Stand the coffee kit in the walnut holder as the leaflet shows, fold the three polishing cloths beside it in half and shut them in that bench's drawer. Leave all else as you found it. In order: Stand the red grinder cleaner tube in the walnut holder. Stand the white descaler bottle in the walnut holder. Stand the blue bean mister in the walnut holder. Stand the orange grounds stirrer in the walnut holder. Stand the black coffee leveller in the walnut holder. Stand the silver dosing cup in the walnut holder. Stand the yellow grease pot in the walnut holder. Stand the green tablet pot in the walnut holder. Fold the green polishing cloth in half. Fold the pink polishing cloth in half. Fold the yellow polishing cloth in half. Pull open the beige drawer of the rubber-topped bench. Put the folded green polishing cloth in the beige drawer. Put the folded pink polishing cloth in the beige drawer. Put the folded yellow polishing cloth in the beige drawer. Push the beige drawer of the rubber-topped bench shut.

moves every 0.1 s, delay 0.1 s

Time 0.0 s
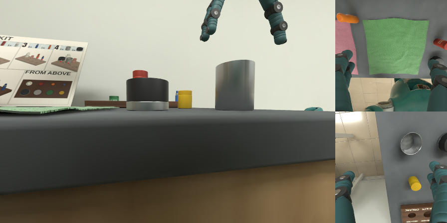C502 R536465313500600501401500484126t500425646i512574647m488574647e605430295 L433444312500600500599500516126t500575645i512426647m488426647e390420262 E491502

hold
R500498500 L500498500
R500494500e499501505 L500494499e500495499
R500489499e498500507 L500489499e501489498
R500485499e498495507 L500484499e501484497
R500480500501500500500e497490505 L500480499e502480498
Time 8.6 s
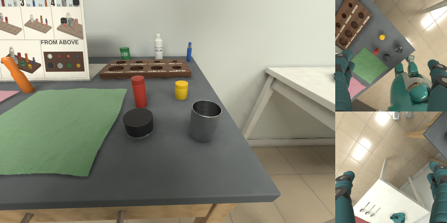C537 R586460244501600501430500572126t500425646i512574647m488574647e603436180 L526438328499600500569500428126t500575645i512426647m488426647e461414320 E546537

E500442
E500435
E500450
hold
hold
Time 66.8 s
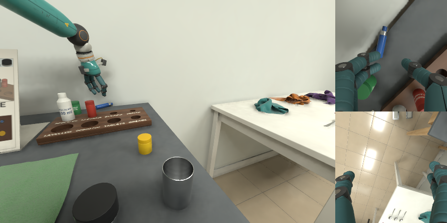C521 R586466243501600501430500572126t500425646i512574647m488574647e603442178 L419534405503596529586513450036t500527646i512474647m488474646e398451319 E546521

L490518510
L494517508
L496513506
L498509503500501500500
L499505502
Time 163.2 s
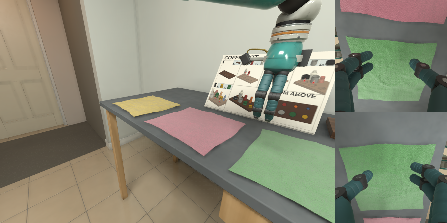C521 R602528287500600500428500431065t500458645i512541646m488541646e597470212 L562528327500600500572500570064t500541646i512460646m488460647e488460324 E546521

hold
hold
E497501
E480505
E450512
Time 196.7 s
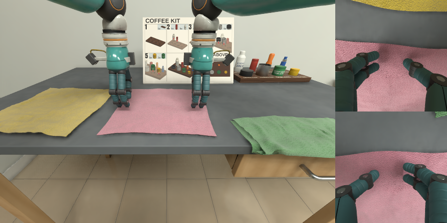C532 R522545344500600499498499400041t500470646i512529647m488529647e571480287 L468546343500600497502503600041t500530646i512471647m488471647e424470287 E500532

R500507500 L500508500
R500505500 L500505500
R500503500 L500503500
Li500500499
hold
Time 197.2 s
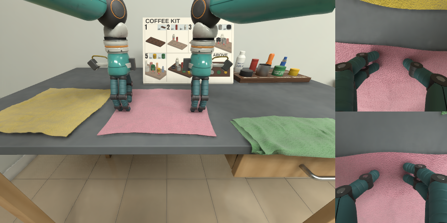C532 R522548344500600499498499400041t500470645i512528647m488529647e570482287 L468549343500600497502503600041t500530646i512471647m488471647e424472288 E500532

hold
Rt500505500i500495500m500494500 Lt500495500i500505500m500505500
hold
Ri500494500 Lt500495500i500505500m500505500
Rt500500499i500494500m500494500 Lt500499500i500505500m500505500
Ri500494500m500494500 Li500505500m500505500
Ri500494500m500493500 Li500505500m500505500
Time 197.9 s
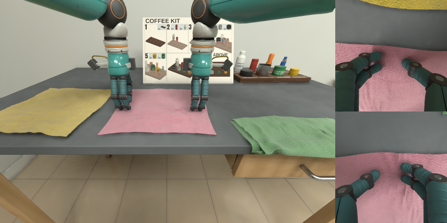C532 R522548344500600499498499400036t500472646i512524647m488525647e570482287 L468549344501600498502502600035t500528646i512476647m488476647e424472288 E500532

Ri500494499m500493499 Li500505500m500505500
Rt500499500i500494499m500493499 Lt500499500i500505500m500505500
Ri500493499m500498499 Li500505500m500505500
Li500505500m500506500
Ri500495500 Li500505500m500506500
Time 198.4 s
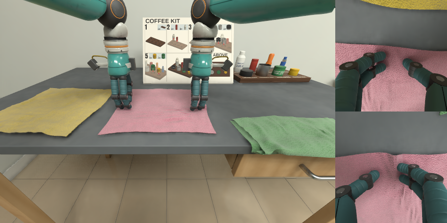C532 R522548344500600498498498400031t500471645i512517647m488521647e570482287 L468549344500600498502502600028t500529646i512483647m488484647e424472288 E500532

Ri500499500 Li500506500m500506500
Rt500508499i500493498m500493498 Li500506500m500506500
Rt500518495i500486494m500486495 Li500506500m500506500
Rt500524491i500480491m500482493 Li500502499m500506499
Rt500520492i500483493m500484494 Lm500506500
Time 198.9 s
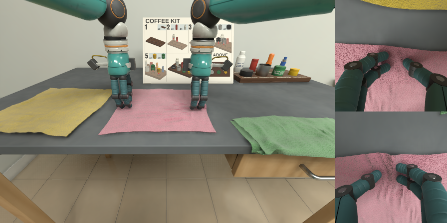C532 R522548344500600499498499400018t500478644i512512645m488514645e570482287 L468549343500600497502503600022t500529646i512488648m488493647e424471288 E500532

Rt500512496i500488497m500489497 Li500503499m500501500
Rm500492498 Lt500489497i500510497m500506497
Rt500511496i500489496m500491497 Lt500480494i500516494m500512493
Rt500512495i500488495m500490496 Lt500474490i500519491m500517490
Rt500513494m500490496 Lt500481492i500515493m500514493
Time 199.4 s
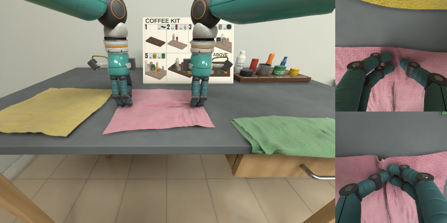C532 R522548344500600499498499400000t500489641i512502643m488504642e570482287 L468549343500600497502503600003t500519643i512497644m488502644e424472288 E500532

Ri500487495m500489496 Lt500488495i500510496m500512495
Rt500514494i500487494 Lt500505505i500495506m500494505
Li500495505
Rt500515493i500487494m500489495 Lt500502503i500492503m500490503
Rt500516492i500486493 Lt500498501i500499501m500497501
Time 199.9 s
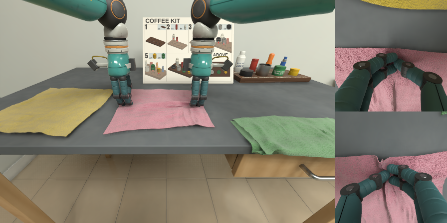C532 R522548344500600499498499400000t500489642i512501644m488502643e570482287 L468549343500600497502503600000t500513643i512502645m488504645e424472288 E500532

R500500500m500488494 L500500500t500497501i500500501
Lt500496501
Rt500513494i500489495m500491496 Lt500505500i500483500m500485500
R500498501t500503499i500503499m500504500 L500500500t500516500i500475500m500479500
R500497501t500490502i500519502m500518503 L500499500t500527499i500472500m500475500
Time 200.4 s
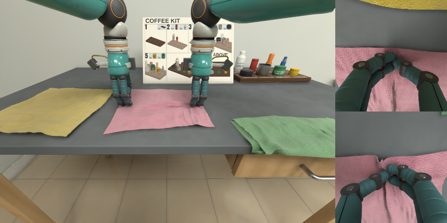C532 R522548344500600499498499400000t500489642i512500644m488502644e570482287 L468549343500600497502503600000t500512646i512497647m488497646e424471287 E500532

R500496501t500485503i500524502m500522503 L500498501t500533498i500473500m500474501
R500497501t500485503i500521502m500519502 L500498500t500519498m500480500
R500498502i500511501m500510501 L500498500t500505500
R500500502m500504500 L500498500t500496501i500496500
R501501502t500499500m500501500
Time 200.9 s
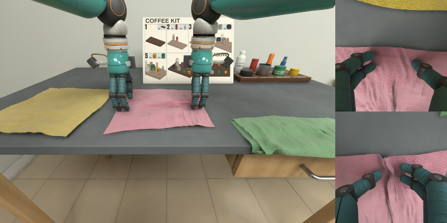C532 R522546345500600499498499400032t500475645i512524646m488524646e570481287 L468548343500600497502503600065t500545644i512462647m488463647e424471287 E500532

R501501502 L500499500m500499500
R500500502
R500500502 L500500500501500500500
R501501502 L500501500
R501501503 L500502500
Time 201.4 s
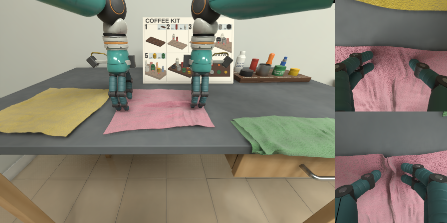C532 R523546346500600499498499400034t500474645i512525647m488525647e569481288 L468547343500600498502502600062t500540645i512461647m488461647e424470287 E500532

L500503500
R500500502
R500501502 L500502500
R500502502
R500503501 L500502499
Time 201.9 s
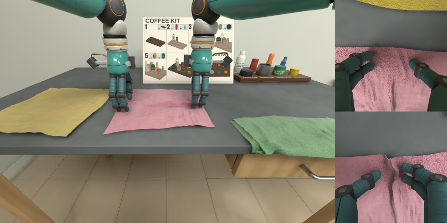C532 R523546347500600499498499400034t500474645i512525647m488525647e567481288 L468548343500600498502502600062t500540645i512461647m488461647e424471287 E500532

R500503500 L500502500
R500503500 L500502500
R500503500 L500502500
R501503500
L500501500
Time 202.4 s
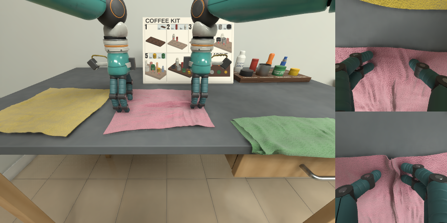C532 R523548347500600499498499400034t500474645i512525647m488525647e567482288 L468549343500600498502502600062t500540645i512461647m488461647e424471287 E500532

R500502500 L500501500
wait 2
Rt500500501
hold
Lt500494500i500505500m500504500
Lt500488499i500509499m500509499
Lt500484497i500512498m500512498
Lt500485497i500512498m500511498
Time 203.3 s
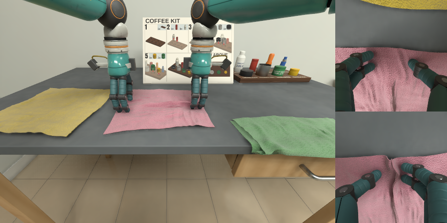C532 R523548347500600499498499400034t500474646i512525647m488525647e567482288 L468549343500600498502502600055t500537645i512464647m488465646e424472288 E500532

Lt500492499m500507500
Rt500499500 Li500505500
Lt500502501i500501501m500500501
Lt500507502i500496501m500495501
Ri500499500 Lt500510502i500493501m500492501
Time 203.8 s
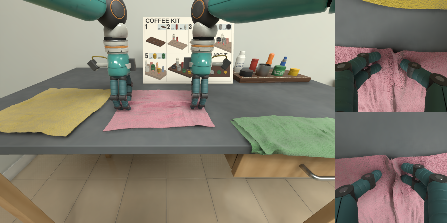C532 R523548347500600499498499400034t500474645i512525647m488525647e567482288 L468549343500600498502502600032t500524643i512474645m488475646e424472288 E500532

Li500492501
Lt500507501i500495501
hold
Lt500501500
Li500499500m500501500
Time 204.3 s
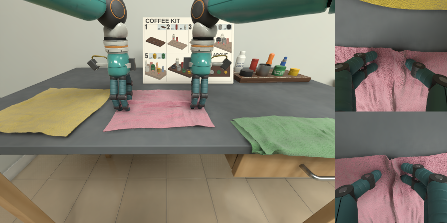C532 R523548347500600499498499400034t500474645i512525647m488525647e567482288 L468549343500600498502502600049t500534645i512468646m488468647e424471288 E500532

Lt500495499i500503499m500504499
Lt500491498i500507499m500507499
Lt500488498i500509499m500508499
Lt500489498i500509499m500508499
Rt500499501 Li500507499m500507499
Lt500497500i500504500m500504500
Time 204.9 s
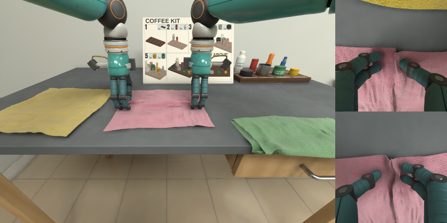C532 R523548347500600499498499400034t500474645i512525647m488525647e567482288 L468549343500600498502502600027t500521643i512477645m488477645e424472288 E500532

Lt500501501i500500501m500500501
Lt500506502i500496501m500496501
Lt500508502i500494501m500494501
hold
Rt500498500 Lt500505501i500496501
Lt500501500i500499500m500500501
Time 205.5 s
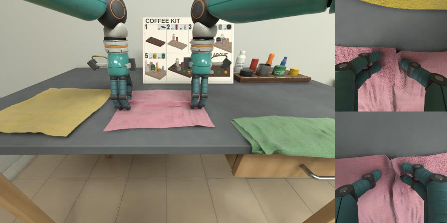C532 R523548347500600499498499400034t500474646i512525647m488525647e567482288 L468549343500600498502502600034t500526645i512475646m488475646e424472288 E500532

Lt500495500i500503500m500503500
Ri500501500 Lt500490498i500506499m500507499
Lt500488497i500509498m500509498
Lt500493498i500506499
Lt500498500m500503500
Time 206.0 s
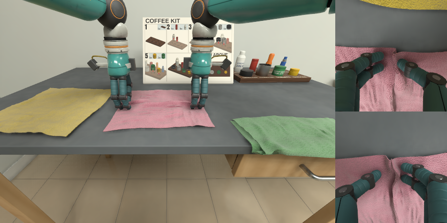C532 R523548347500600499498499400034t500474645i512525646m488525647e567482288 L468549343500600498502502600019t500517643i512481645m488481645e424472288 E500532

Lt500510503i500493502m500493502
hold
hold
hold
Li500497500m500498500
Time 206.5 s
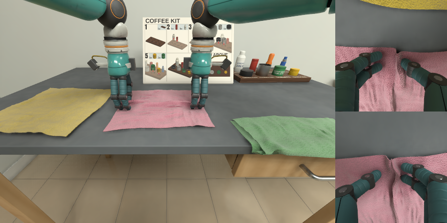C532 R523548347500600499498499400034t500474645i512525646m488525647e567482288 L468549343500600498502502600032t500526646i512476646m488476647e424471287 E500532

Rt500499500 Lt500497500i500501500m500501500
Ri500499500 Lt500495498i500503499m500504499
Rt500500501 Lt500490497i500508498m500508498
Lt500487496i500511498m500511497
Rt500503499i500497499m500497499 Lt500491497i500508498m500508498
Rt500507498i500495499m500494499 Lt500507503i500496502m500495502
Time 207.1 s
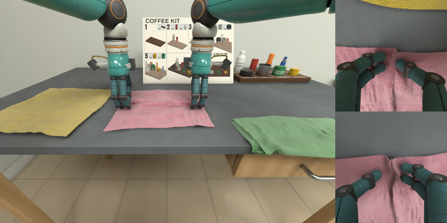C532 R523548347500600499498499400033t500474646i512524646m488525646e567482288 L468549343500600498502502600013t500514642i512484645m488485645e424472287 E500532

Rt500505498i500496499m500496499 Li500493502
Rt500503500i500498500m500498500 Lm500493502
R500501500 Lt500505501i500496501
Rt500495501i500504501m500504501 Lt500504501
Rt500495501i500505501 Li500499500
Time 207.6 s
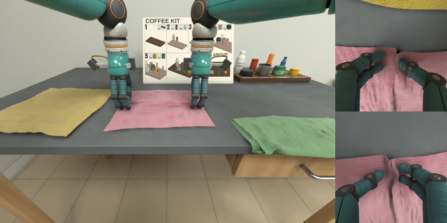C532 R523548347500600499498499400025t500479645i512521646m488521646e567482288 L468549343500600498502502600026t500522645i512479646m488479647e424471288 E500532

Rt500497501i500503502m500502501 Lt500501500i500501500m500501500
Ri500503501 Li500501500m500501500
Rt500506499i500496500m500495499 Lt500498500m500502500
Rt500515495i500490497m500489497 Lt500494498i500503499m500504499
Rt500520492i500485495m500484495 Lt500491497i500506498m500506498
Rt500514495i500487496m500489497 Lt500493498i500505499
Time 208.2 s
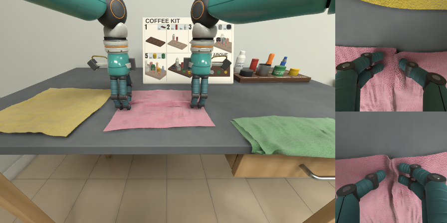C532 R523548347500600499498499400014t500485642i512517645m488516645e567482288 L468549343500600498502502600022t500520645i512480646m488481646e424471288 E500532

Rt500506499i500493499 Lt500492498i500506498m500506498
Rt500499502i500499501m500499501 Lt500492497i500507498m500507498
Rt500498502i500500501 Lt500489496i500510497m500510497
Rt500497502i500501501m500500501 Lm500507498
Rt500500501i500499500m500499500 Lt500508505i500495503m500495503
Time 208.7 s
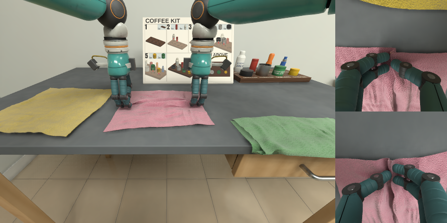C532 R523548347500600499498499400001t500492642i512510644m488509644e567482288 L468549343500600498502502600000t500506640i512491643m488491643e424471287 E500532

Rt500500501i500499501 Lt500508504i500495503m500495503
Rm500500501 Lt500502502i500499502m500499502
Rt500499501i500501501 Lt500504502i500498502m500497502
Rt500498501m500501501 Li500498501m500497501
Rt500498502i500502501m500501501
Rt500497501 Lt500503501
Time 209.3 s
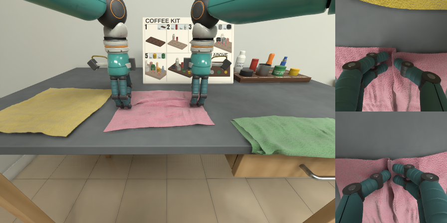C532 R523548347500600499498499400003t500490643i512510645m488510645e567482288 L468549343500600498502502600009t500513645i512487646m488486646e424471287 E500532

Rt500498501m500501501 Li500498501
Lt500503501i500499500
hold
Ri500501501 Lt500498501i500503500m500503500
Rt500507497i500495498m500495498 Lt500496500i500504500m500505500
Rt500515493i500489496m500489495 Lt500495500i500504500
Rt500520489i500484493m500484492 Lt500494500i500505500m500505500
Rm500485493 Li500504500m500505500
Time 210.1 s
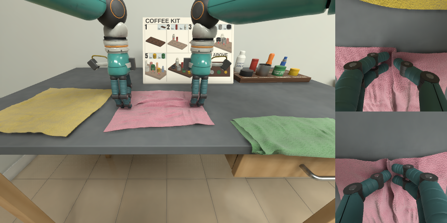C532 R523548347500600499498499400000t500492643i512508645m488508645e567482288 L468549344500600498502502600006t500512646i512489646m488489647e424471287 E500532

Rt500517491 Lt500499499i500505500m500505500
Lt500500499i500505500m500505500
Li500505500m500505500
Li500505500m500505500
Rm500485493 Lt500495498i500503498m500503498
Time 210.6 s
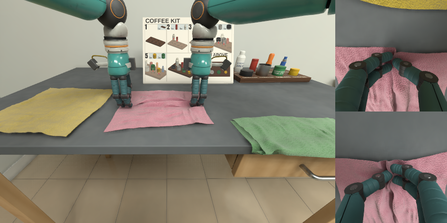C532 R523548347500600499498499400000t500493643i512507644m488508645e567482288 L468549343500600498502502600000t500511646i512495647m488495647e424471287 E500532

Lt500486494i500510495m500510495
Lt500478489i500516491m500516491
Lt500479488i500516491m500516491
hold
Lt500484490i500513493
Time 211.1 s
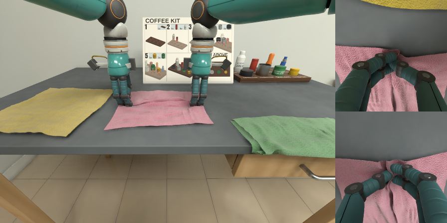C532 R523548347500600499498499400000t500494643i512507644m488508645e567482288 L468549343500600498502502600000t500502642i512502644m488502644e424471287 E500532

hold
hold
R500498500 L500498500
R500496500 L500496500
R500494500 L500493500
R500492500t500516491i500486494 L501492500
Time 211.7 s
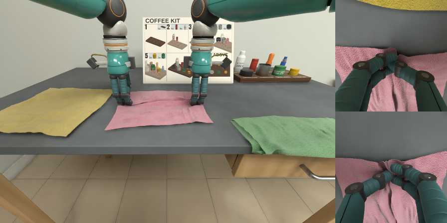C532 R523547347500600499498499400000t500494642i512507644m488506644e567481288 L468548343500600498502502600000t500502642i512502644m488502644e424471287 E500532

R500490500 L501490500
R500490500 L500490500
R500494500t500517491m500486494 L500493500
hold
Li500511493m500512493
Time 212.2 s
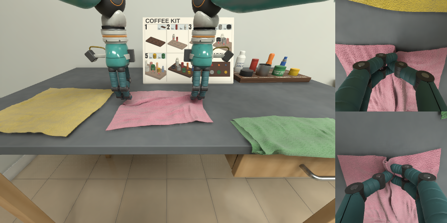C532 R523543347500600499498499400000t500494643i512506645m488506645e568479288 L468544343500600498502502600000t500502642i512502644m488502644e423468287 E500532

Rm500485493
Rt500518490i500485493 Lt500487493i500509495m500509495
L500501499t500498497i500499499m500499498
L501502499t500517502i500485502m500486501
L501502499t500526503i500472503m500472503
L502502499t500531504
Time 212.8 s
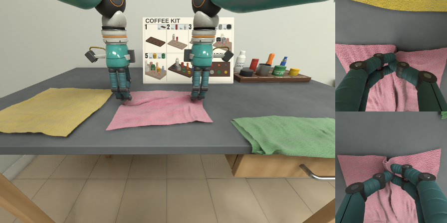C532 R523543347500600499498499400000t500494643i512506645m488506645e568479288 L469544343500600498502502600000t500508642i512496644m488496644e423468287 E500532

Lt500520502i500477502m500477502
L502502499
L502502499t500503500i500493500
hold
L501501499
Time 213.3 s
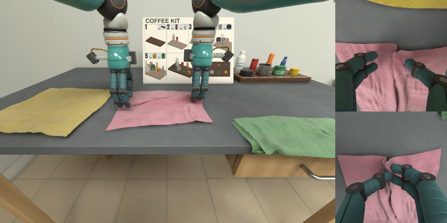C532 R523543347500600499498499400000t500494643i512506645m488506645e568479288 L469545343500600498502502600049t500534645i512468647m488468647e423469287 E500532

L502502498t500499500i500501499m500501499
hold
L502502499i500501500m500501500
L502502499
L501502499
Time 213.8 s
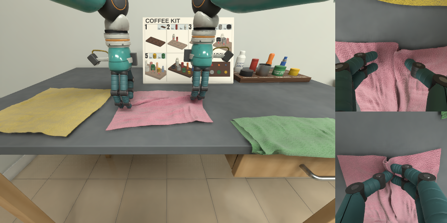C532 R523543347500600499498499400000t500494643i512506645m488506645e568479288 L470546342500600498502502600047t500533645i512469646m488469647e423469287 E500532

L500503500
L500504500
L501504500
L500503500
L500504500
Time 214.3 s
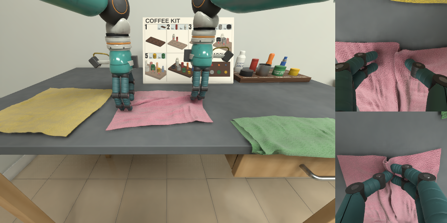C532 R523543347500600499498499400000t500494643i512506645m488506645e568479288 L471547342500600498502502600047t500533645i512469647m488469647e424470287 E500532

L500504500
L500504500
L499503500
hold
L500501500
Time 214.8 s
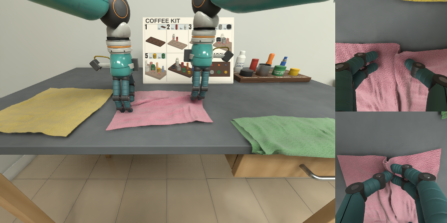C532 R523543347500600499498499400000t500494643i512506645m488506645e568479288 L471549342500600498502502600047t500533645i512469647m488469647e424471288 E500532

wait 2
Lt500498500i500502500m500502500
Lt500495499i500504499m500505499
Lt500489498i500509498m500509498
Lt500486497i500512498m500511498
Lt500488497i500511498m500510498
Lt500493499m500507499
Lt500498500i500503500
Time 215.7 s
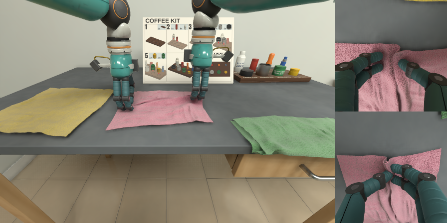C532 R523543347500600499498499400000t500494643i512506645m488506645e568479288 L471549342500600498502502600023t500519642i512479645m488479645e424471287 E500532

Lt500502502i500499501m500499501
Lt500507503i500495502m500495502
Lt500509503i500493502m500492502
Lt500508502
Lt500506501i500495501
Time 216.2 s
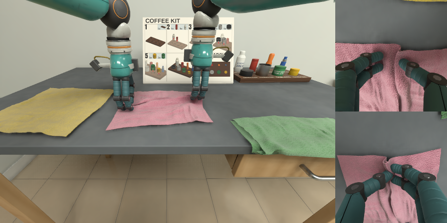C532 R523543347500600499498499400000t500494643i512506645m488506645e568479288 L471549342500600498502502600026t500522645i512479646m488479646e424471287 E500532

Lt500503501i500498501m500500501
hold
Lt500498500i500501500m500501500
Lt500493499i500505499m500504499
Lt500490497i500508498m500507498
Lt500486495i500511497m500511497
Lt500487496i500511497m500511497
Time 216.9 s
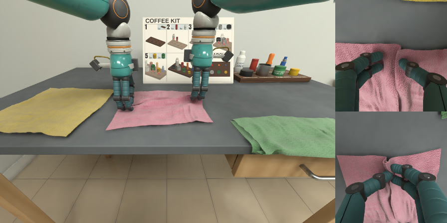C532 R523543347500600499498499400000t500494643i512506645m488506645e568479288 L471549342500600498502502600024t500520644i512480646m488478646e424471288 E500532

Li500508498m500509498
Lt500497500i500504500m500504500
Lt500502502i500500501m500500501
Lt500503503i500499502
Lt500504502i500498501m500498501
Li500499501m500498501
Lt500503502i500499501
L500501500i500499501m500499501
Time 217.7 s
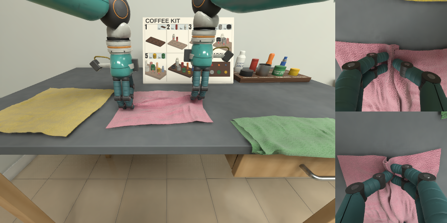C532 R523543347500600499498499400000t500494643i512506645m488506645e568479288 L471549342500600498502502600007t500512644i512488646m488487645e424471288 E500532

L500502500t500503502i500498501m500498501
Lt500504502i500498501
Lt500505502i500498501
Lt500506502i500497501m500499501
Lt500507502
Lt500500502i500503501m500503501
Lt500498501i500504500m500505500
Lt500497501i500505500m500505500
Lt500495500i500506499m500506499
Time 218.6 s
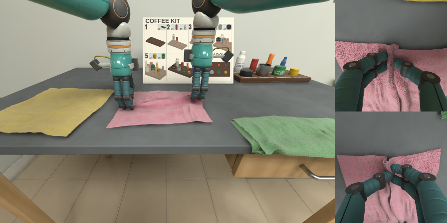C532 R523543347500600499498499400000t500494643i512506645m488506645e567479288 L471549342500600498502502600008t500513645i512488647m488487647e424471288 E500532

Lt500495500i500505500m500505500
Lt500500499i500505500m500505500
Lt500501500i500505500m500505500
Li500506500m500506500
Li500506500m500506500
